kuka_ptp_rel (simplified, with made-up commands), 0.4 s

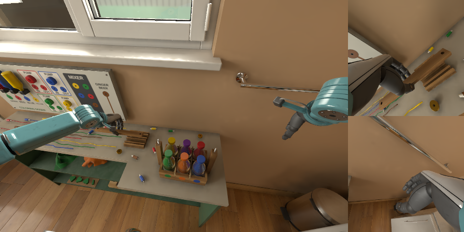R joints 103 64 -99 122 56 -92 97, 468 -336 291, 0 0 -100, 77 -64 0, 40, tips 15 20 124, 21 74 126, 4 74 125. L joints 50 61 -63 96 44 -50 43, 525 357 116, 0 0 -100, -100 0 0, 19, tips 15 -28 124, 22 -61 126, 4 -62 125. Torso joints 380. Base. Camera 127 12 641, 72 10 -69, 14 -99 0

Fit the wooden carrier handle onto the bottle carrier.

R: GRIP(40.0)
L: PTP_REL {A1 3.28, A2 -2.22, A3 1.87, A4 12.75, A5 -2.88, A6 -14.22, A7 7.95}
L: GRIP(4.0)
